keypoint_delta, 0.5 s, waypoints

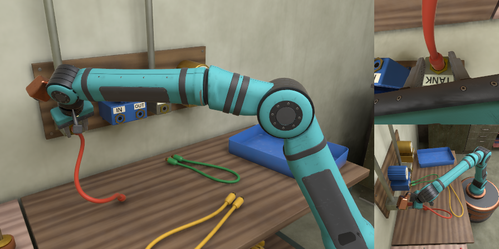R -357 377 916, -19 81 56, -80 20 -56, 46. Camera 1392, 0 37 93, 100 1 0

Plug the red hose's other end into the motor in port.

R559464469505518479499506485
